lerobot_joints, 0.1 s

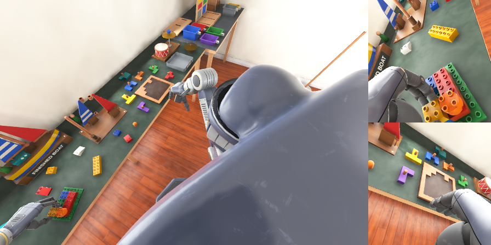R joints 86 11 -52 123 28 -95 -20, 380 -338 203, 0 0 -100, 100 0 0, 96, tips 15 -12 123, 21 106 124, 4 106 125, -13 107 122, -28 104 102. L joints 80 58 -100 68 102 -54 -74, 454 367 47, 0 -3 -100, -63 77 -3, 26, tips 14 -27 124, 23 -67 125, 5 -68 125, -10 -43 56, -22 -42 51. Torso joints 630. Base. Camera 78 -48 725, 34 -37 -87, -73 -68 0
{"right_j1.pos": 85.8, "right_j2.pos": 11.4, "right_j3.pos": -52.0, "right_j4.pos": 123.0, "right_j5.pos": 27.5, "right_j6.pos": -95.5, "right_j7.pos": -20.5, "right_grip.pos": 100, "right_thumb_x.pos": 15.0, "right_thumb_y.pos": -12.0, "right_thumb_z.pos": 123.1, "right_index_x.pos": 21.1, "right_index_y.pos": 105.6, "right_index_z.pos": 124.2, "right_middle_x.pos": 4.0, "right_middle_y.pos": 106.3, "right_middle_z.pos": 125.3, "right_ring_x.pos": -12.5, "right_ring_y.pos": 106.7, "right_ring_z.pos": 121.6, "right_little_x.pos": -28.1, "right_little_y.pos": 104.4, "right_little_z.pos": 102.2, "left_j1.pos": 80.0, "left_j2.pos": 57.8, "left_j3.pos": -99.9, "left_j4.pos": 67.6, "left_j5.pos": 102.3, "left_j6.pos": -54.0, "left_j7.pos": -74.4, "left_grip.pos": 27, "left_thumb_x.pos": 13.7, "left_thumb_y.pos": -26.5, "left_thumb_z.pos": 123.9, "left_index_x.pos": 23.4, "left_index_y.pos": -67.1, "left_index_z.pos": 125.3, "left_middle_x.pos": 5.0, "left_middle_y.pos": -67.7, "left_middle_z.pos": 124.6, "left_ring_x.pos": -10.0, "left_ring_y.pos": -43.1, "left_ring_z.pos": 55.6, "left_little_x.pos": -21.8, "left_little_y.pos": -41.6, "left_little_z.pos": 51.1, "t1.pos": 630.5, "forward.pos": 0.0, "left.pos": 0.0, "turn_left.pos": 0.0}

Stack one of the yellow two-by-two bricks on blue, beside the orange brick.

{"right_j1.pos": 85.8, "right_j2.pos": 11.3, "right_j3.pos": -52.0, "right_j4.pos": 123.1, "right_j5.pos": 27.5, "right_j6.pos": -95.5, "right_j7.pos": -20.5, "right_grip.pos": 100, "right_thumb_x.pos": 14.9, "right_thumb_y.pos": -12.0, "right_thumb_z.pos": 123.1, "right_index_x.pos": 21.1, "right_index_y.pos": 105.6, "right_index_z.pos": 124.3, "right_middle_x.pos": 3.9, "right_middle_y.pos": 106.3, "right_middle_z.pos": 125.3, "right_ring_x.pos": -12.6, "right_ring_y.pos": 106.7, "right_ring_z.pos": 121.6, "right_little_x.pos": -28.2, "right_little_y.pos": 104.3, "right_little_z.pos": 102.2, "left_j1.pos": 80.1, "left_j2.pos": 57.6, "left_j3.pos": -99.9, "left_j4.pos": 67.6, "left_j5.pos": 102.2, "left_j6.pos": -53.9, "left_j7.pos": -74.5, "left_grip.pos": 29, "left_thumb_x.pos": 12.7, "left_thumb_y.pos": -24.6, "left_thumb_z.pos": 123.9, "left_index_x.pos": 22.4, "left_index_y.pos": -69.1, "left_index_z.pos": 125.3, "left_middle_x.pos": 5.0, "left_middle_y.pos": -69.7, "left_middle_z.pos": 124.5, "left_ring_x.pos": -10.1, "left_ring_y.pos": -43.4, "left_ring_z.pos": 55.4, "left_little_x.pos": -21.3, "left_little_y.pos": -41.1, "left_little_z.pos": 51.6, "t1.pos": 630.6, "forward.pos": 0.0, "left.pos": 0.2, "turn_left.pos": 0.0}
